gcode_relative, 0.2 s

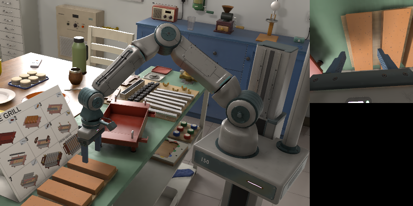R 442 -390 81, 0 0 -100, 96 29 0, 75. Base. Camera 1155 413 802, -72 -54 -43, -63 78 7

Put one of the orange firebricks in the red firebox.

G91 G1 X0.2 Y0.5 Z-10.2
